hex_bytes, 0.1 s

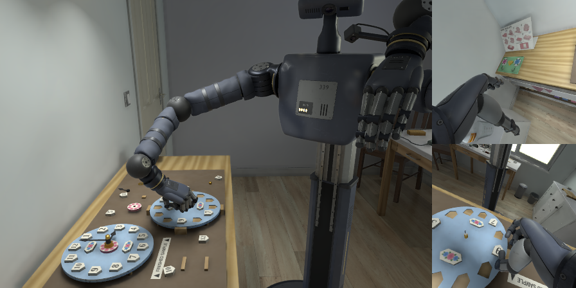R -129 516 914, 1 95 30, 100 0 -4, 19, tips 17 23 107, 17 71 108, 6 44 74, -10 41 66, -22 39 60. L 273 151 513, 0 100 0, 66 0 75, 96, tips 15 12 123, 21 -106 124, 4 -106 125, -12 -107 122, -28 -104 102. Base. Camera 607, -1 30 95, 100 2 0

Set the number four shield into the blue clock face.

7FD80881779D805946CCD800800800800800800800800800800800800800800800800800800800800800000800800800800800800800800800800800800800800800800800800
